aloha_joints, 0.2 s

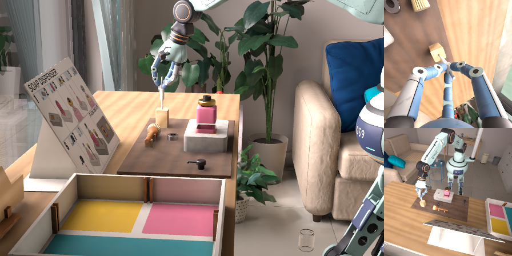R joints 35 52 64 6 38 26, 585 -420 157, 29 -20 -94, 39 -87 31, 11, tips 0 -12 147, 12 7 147, -13 7 146. Torso joints 288. Base. Camera 874 1455 537, -19 -94 -27, -98 20 1
[0.610, 0.906, 1.121, 0.106, 0.659, 0.452, 0.07, 0.000, -0.012, 0.147, 0.012, 0.007, 0.147, -0.013, 0.007, 0.146, 0.288, 0.000, 0.000, 0.000]

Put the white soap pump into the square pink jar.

[0.610, 0.906, 1.121, 0.105, 0.657, 0.452, 0.00, 0.000, 0.005, 0.137, -0.008, -0.004, 0.134, 0.007, -0.004, 0.134, 0.288, 0.000, 0.000, 0.000]
